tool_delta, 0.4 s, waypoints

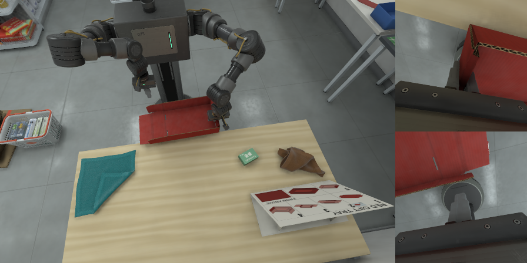R -289 831 653, 2 100 -9, -99 1 -15, 0. L 85 922 548, -4 97 26, -99 1 -17, 9. Base. Camera 995, -2 89 45, 100 2 0

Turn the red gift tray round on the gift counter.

R500500500499501500501 L500499500500500501498 B500500500
